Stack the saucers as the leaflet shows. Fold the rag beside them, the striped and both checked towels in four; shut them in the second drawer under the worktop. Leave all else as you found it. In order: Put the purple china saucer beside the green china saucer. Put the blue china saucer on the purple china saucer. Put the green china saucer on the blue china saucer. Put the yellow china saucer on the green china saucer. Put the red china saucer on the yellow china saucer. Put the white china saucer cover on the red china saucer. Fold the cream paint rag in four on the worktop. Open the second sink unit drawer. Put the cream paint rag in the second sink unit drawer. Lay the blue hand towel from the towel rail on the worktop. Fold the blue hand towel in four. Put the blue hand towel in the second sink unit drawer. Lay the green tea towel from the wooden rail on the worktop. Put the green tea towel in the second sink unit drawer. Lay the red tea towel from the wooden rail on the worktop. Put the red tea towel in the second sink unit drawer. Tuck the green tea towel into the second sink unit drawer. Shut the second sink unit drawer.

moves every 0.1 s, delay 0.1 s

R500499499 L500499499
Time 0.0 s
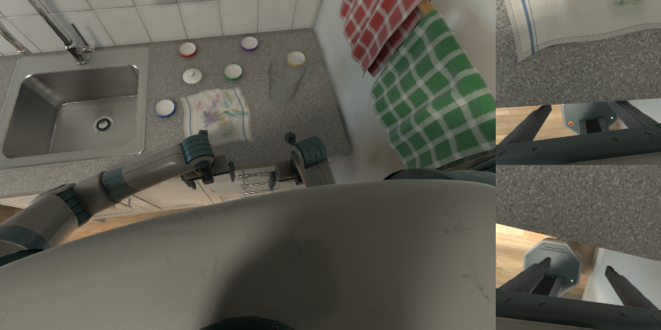C569 R537692305500600500598500521128e569649230 L469692306500600500598500521128e392629271 E488569

E500490
E500465
E500431
E500401
E500385
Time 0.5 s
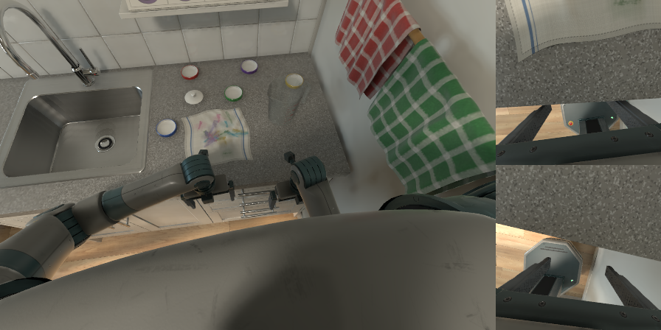C559 R537694302500600500598500521128e569652227 L469695302500600500598500521128e391632268 E488559

E500388
E500411
E500445
hold
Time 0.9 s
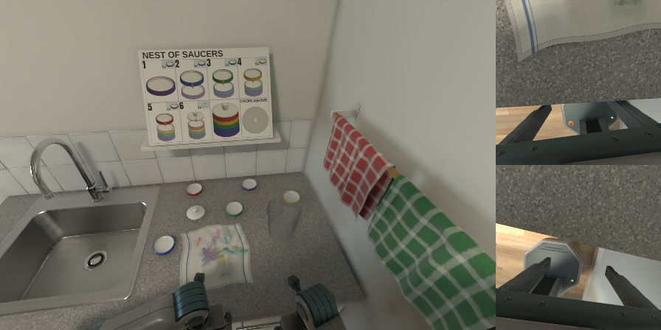C533 R537704296500600500598500521128e569662221 L469704296500600500598500521128e391642262 E488533

hold
hold
hold
hold
hold
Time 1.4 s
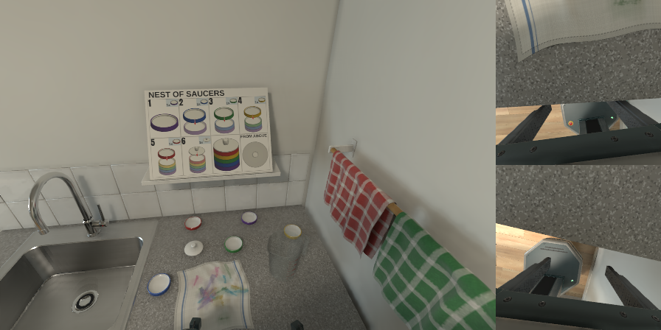C530 R537706296500600500598500521128e569663221 L469706296500600500598500521128e391643261 E488530

E498500
E483501
E455503
E421506
E390508
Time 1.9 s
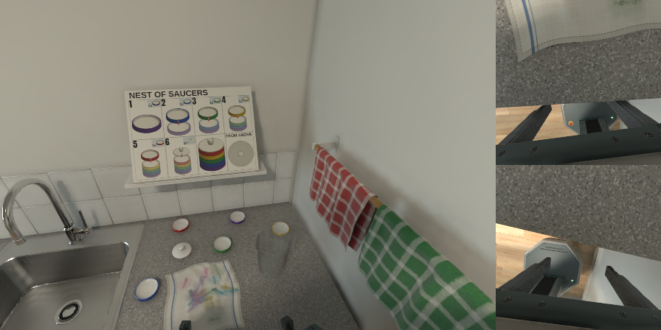C531 R526705301500600500593500536128e569663232 L458705290500600500593500536128e387643244 E479531

E367510
E354511
E353511
E364510
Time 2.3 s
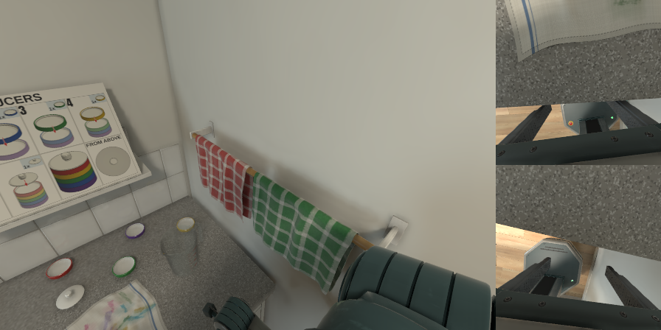C533 R479704303500600500557500582128e554662270 L429704256500600500557500582128e396642178 E445533

E386508
E418506
hold
hold
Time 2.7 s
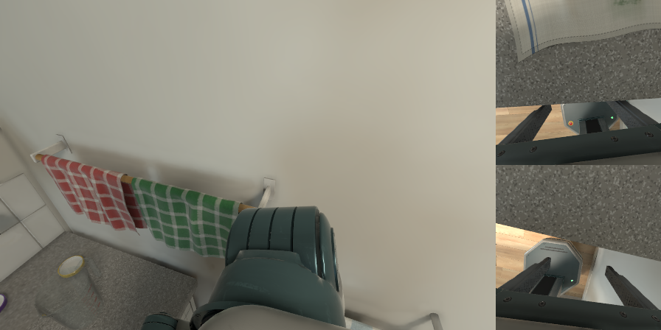C535 R450704288500600500520500598128e531661288 L422704226500600500520500598128e423641141 E421535

hold
hold
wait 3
E502500
E513500
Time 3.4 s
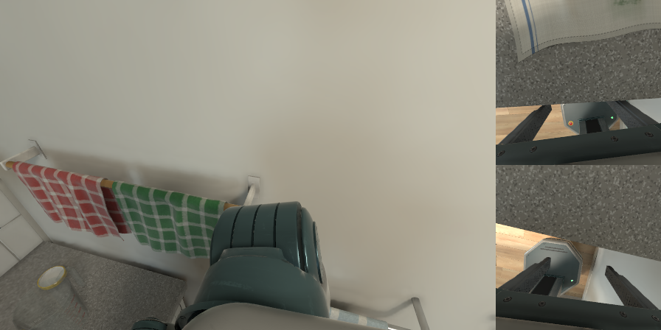C535 R449704287500600500517500598128e530661289 L422704224500600500517500598128e425641139 E420535

E532500
E557500
E583500
E608500
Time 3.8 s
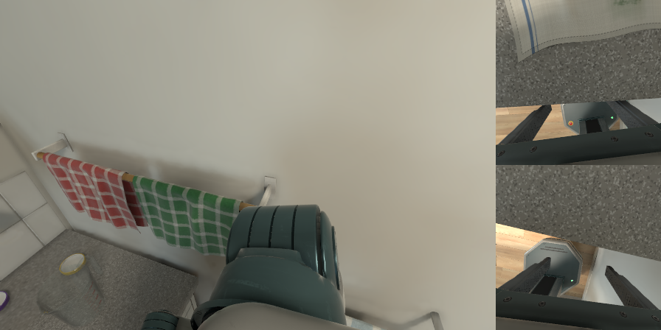C535 R459704294500600500532500595128e539661284 L423704236500600500532500595128e413641152 E429535

E630500
E648500
E662500
E672500
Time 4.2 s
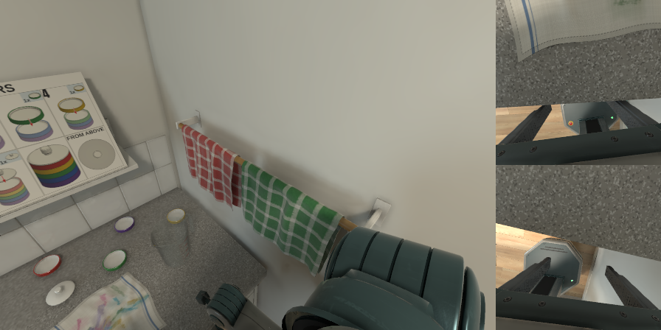C535 R501704306500600500578500563128e564661254 L440704275500600500578500563128e387641209 E461535

E678500
E679500
E676500
E667500
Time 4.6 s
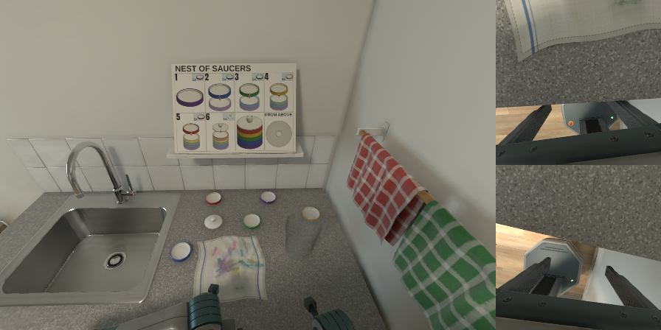C535 R556704282500600500600500491128e565661201 L491704303500600500600500491128e407641292 E505535

E654500
E637500
E616500
E593500
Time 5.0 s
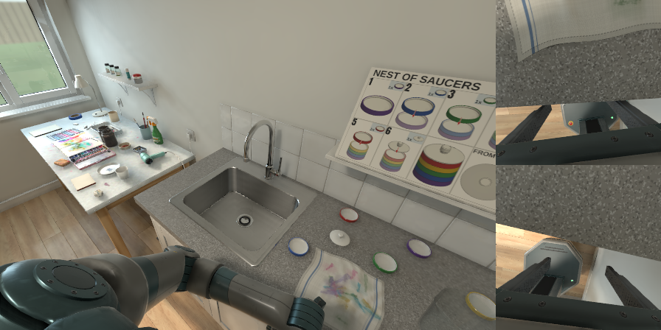C535 R579704236500600500573500432128e536661166 L540704292500600500573500432128e467641335 E543535

E567500
E540500
hold
hold
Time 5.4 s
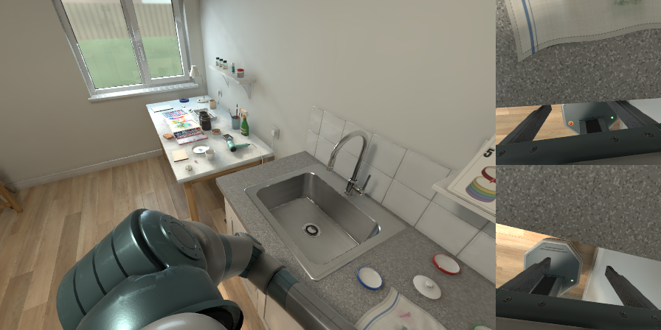C535 R578704213500600500551500414128e518661159 L557704278500600500551500414128e499641340 E559535

hold
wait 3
E499500
E491502
E474504
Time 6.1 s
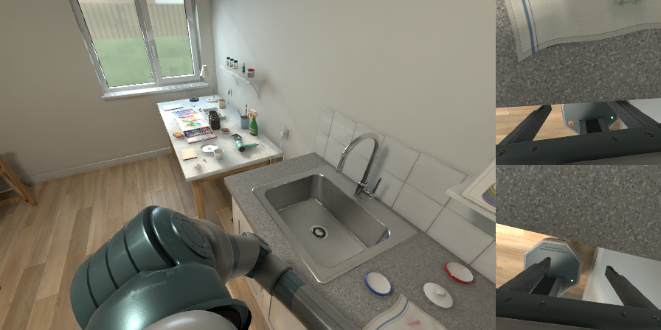C535 R578704212500600500550500414128e517661158 L557704277500600500550500414128e500641340 E560535

E451508
E426512
E402516
E380519
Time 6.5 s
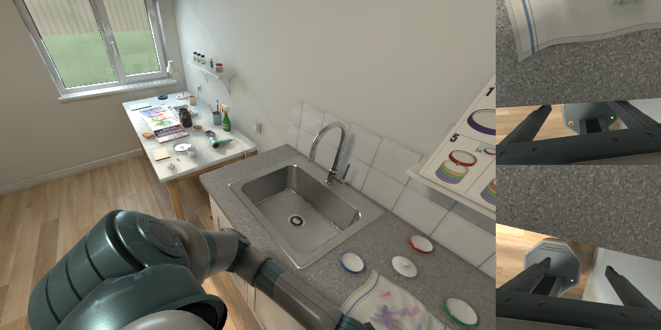C537 R579703230500600500568500427128e531660164 L544703289500600500568500427128e475640338 E547537

E360522
E344524
E331526
E323528
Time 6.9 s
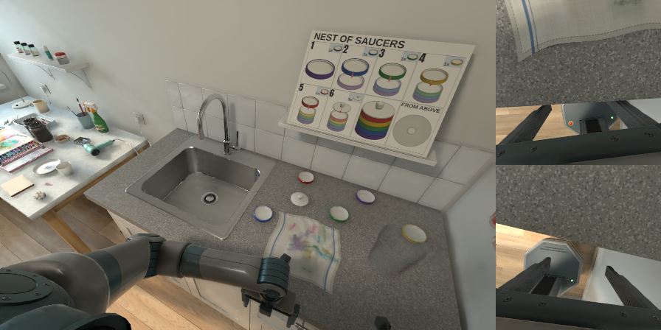C543 R563700276500600500598500478128e561658194 L501701304500600500598500478128e416638305 E513542

E320529
E321528
E326527
E335526
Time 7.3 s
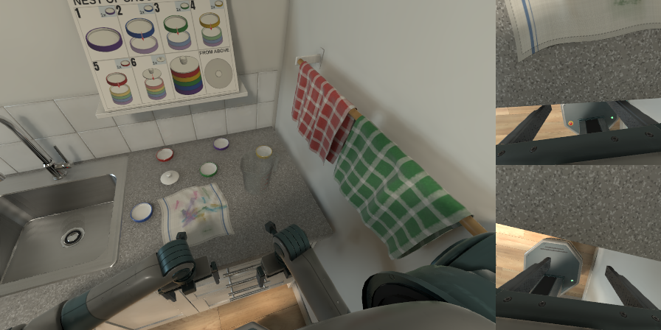C549 R511698308500600500585500553128e567655248 L446698285500600500585500553128e386635226 E468549

E348524
E365521
E386518
E410514
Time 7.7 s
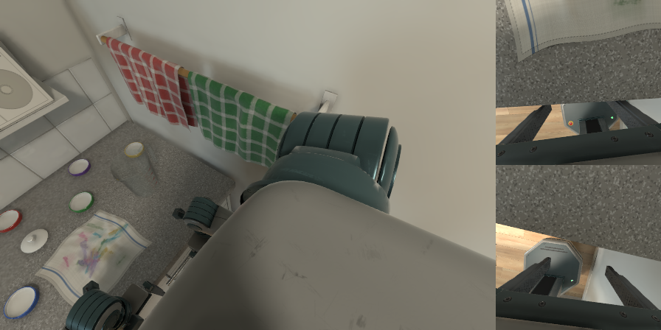C555 R461696300500600500535500594128e541653287 L423696243500600500535500594128e411633159 E431555

E435510
E461506
hold
hold
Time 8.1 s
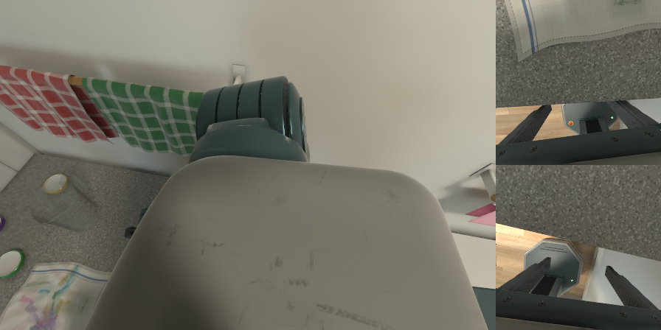C558 R443695288500600500508500600128e524652297 L423695222500600500508500600128e434632138 E415558

hold
hold
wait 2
R496492499500500504500 L501489498500500502500
R490484497501500509500 L502477496500500505500
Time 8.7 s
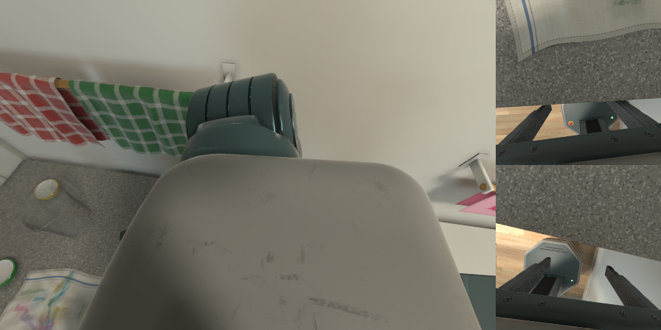C558 R442695287500600500507500600128e523652297 L423695221500600500507500600128e435632137 E414558

R484474495501500515500 L502463493500500508500
R480467494501500519500 L502454491501500510500
R478462493501500521500 L499451489501500511500
R476460492502500522500 L494451487501500511495e481482490
